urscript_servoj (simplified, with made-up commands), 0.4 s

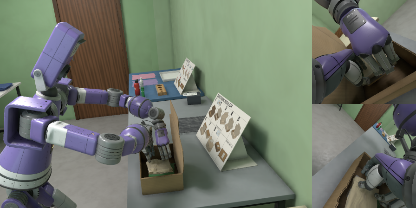R joints 98 25 -96 92 84 -40 -28, 481 58 60, 14 1 -99, 0 100 1, 26, tips 15 26 124, 21 67 126, 4 67 125, -12 68 122. L joints 95 33 -87 75 105 -50 -63, 559 58 59, 14 -1 -99, 1 100 -1, 26, tips 15 -26 124, 21 -67 126, 4 -67 125, -13 -68 121. Torso joints 443. Base. Camera 469 -1202 779, 6 94 -33, 99 -9 -9
right: servoj([1.7132, 0.4438, -1.6723, 1.6105, 1.4678, -0.7055, -0.4967])
right: rq_move(185)
right: set_thumb([0.015, 0.026, 0.124])
right: set_index([0.021, 0.067, 0.126])
right: set_middle([0.004, 0.067, 0.125])
right: set_ring([-0.012, 0.068, 0.122])
left: servoj([1.6630, 0.5720, -1.5191, 1.3086, 1.8394, -0.8737, -1.1010])
left: rq_move(185)
left: set_thumb([0.015, -0.026, 0.124])
left: set_index([0.021, -0.067, 0.126])
left: set_middle([0.004, -0.067, 0.125])
left: set_ring([-0.013, -0.068, 0.121])
set_torso([0.443])
set_base([0.000, 0.000, 0.0000])

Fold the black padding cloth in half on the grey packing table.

right: servoj([1.7639, 0.4817, -1.6433, 1.6871, 1.4803, -0.7567, -0.4525])
right: rq_move(148)
right: set_thumb([0.015, 0.019, 0.124])
right: set_index([0.021, 0.074, 0.126])
right: set_middle([0.004, 0.074, 0.125])
right: set_ring([-0.012, 0.075, 0.122])
left: servoj([1.7133, 0.6050, -1.5030, 1.3768, 1.8290, -0.9122, -1.0318])
left: rq_move(148)
left: set_thumb([0.015, -0.019, 0.124])
left: set_index([0.021, -0.074, 0.126])
left: set_middle([0.004, -0.074, 0.125])
left: set_ring([-0.013, -0.075, 0.121])
set_base([0.000, 0.000, 0.0001])
